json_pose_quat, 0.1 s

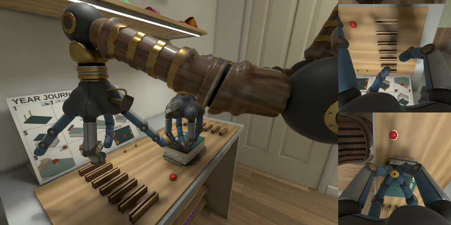R 518 73 893, 0 0 -100, 81 -59 0, 19, tips 0 -20 178, 19 0 179, 0 19 178, -19 0 179. L 586 334 956, -1 0 -100, -71 71 1, 38, tips 0 29 163, 146 0 158, 0 -29 163, -146 0 157. Base. Camera 249 504 1168, 59 -75 -30, -79 -61 -1
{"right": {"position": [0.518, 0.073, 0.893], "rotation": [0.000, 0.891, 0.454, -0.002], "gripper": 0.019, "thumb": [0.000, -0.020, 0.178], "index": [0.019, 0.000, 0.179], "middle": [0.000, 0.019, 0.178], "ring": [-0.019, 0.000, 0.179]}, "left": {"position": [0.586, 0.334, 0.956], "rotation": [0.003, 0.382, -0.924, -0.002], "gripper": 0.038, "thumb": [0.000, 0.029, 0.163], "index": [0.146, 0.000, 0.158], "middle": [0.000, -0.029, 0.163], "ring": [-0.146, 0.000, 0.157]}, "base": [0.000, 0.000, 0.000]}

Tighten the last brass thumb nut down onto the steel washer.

{"right": {"position": [0.517, 0.074, 0.894], "rotation": [0.000, 0.966, 0.258, -0.003], "gripper": 0.004, "thumb": [0.000, -0.007, 0.172], "index": [0.002, 0.000, 0.168], "middle": [0.000, 0.001, 0.168], "ring": [-0.001, 0.000, 0.169]}}
